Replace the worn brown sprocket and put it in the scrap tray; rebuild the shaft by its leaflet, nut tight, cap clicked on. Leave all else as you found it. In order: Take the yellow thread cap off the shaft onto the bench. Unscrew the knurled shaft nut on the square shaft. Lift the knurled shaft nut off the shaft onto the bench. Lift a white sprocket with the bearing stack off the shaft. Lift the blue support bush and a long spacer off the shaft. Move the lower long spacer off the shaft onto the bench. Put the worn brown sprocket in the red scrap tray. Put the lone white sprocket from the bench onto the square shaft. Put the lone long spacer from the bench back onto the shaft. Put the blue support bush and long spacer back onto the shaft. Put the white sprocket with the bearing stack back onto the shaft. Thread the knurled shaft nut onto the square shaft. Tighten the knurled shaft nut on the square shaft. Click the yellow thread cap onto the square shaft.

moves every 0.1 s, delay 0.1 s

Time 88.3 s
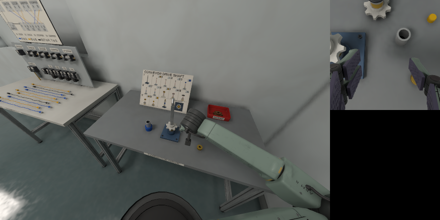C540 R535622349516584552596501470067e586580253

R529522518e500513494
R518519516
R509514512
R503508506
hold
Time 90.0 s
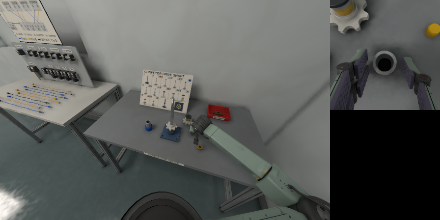C540 R548642363516584552595500470048e585592253

hold
R500500500
hold
hold
R500490500e500497501
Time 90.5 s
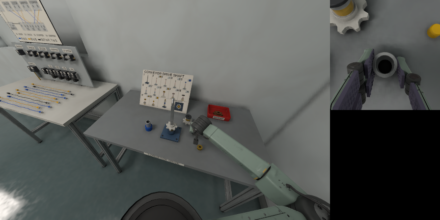C540 R548643363516584552595501470031e585592254

R500479500e501492501
R498466500e502482503
R496457500e501476507
R492449500e500473510
R489447501e500472512
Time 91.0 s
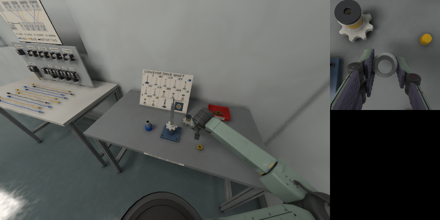C540 R547629363516584552595500470031e586585255

R486446501
R485446501
R482448501
R480448501
R477448501e490470520
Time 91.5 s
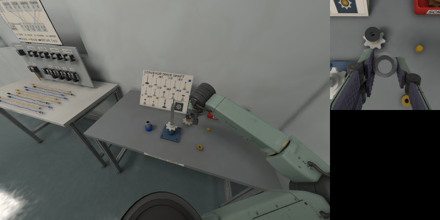C540 R540601363516584552595501470031e585569262

R475450501
R472453502
R468456502
R464464501
R462474501
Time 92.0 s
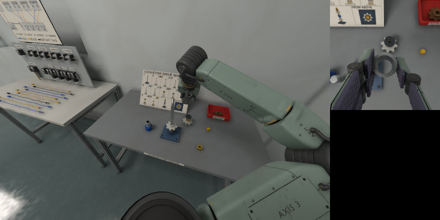C540 R525574364516584552595500470031e578552273

R467488502
R473499502
R482505501
R489506500
R495504500
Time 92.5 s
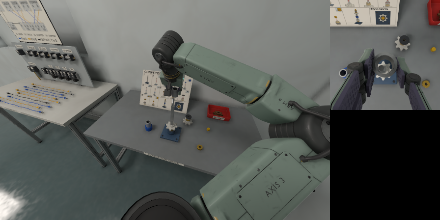C540 R510568365516584552595500470031e570543282

hold
hold
hold
R501504500
R501508500
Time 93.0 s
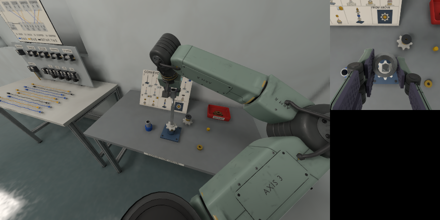C540 R508569365516584552595500470031e570543283

R500512500
R500515500
R500521500
R500526500
R500527500
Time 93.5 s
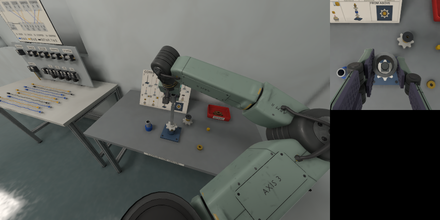C540 R508578365516584552595500470031e571546283

R500525499e504514502
R500531499
R500538500
R500541500
R500542500
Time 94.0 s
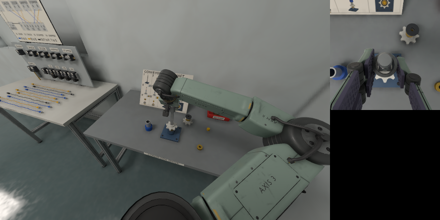C540 R508595365516584552595500470031e574554284

R500539500
R500535500
R500530500
R500523500e501514503
R500518499
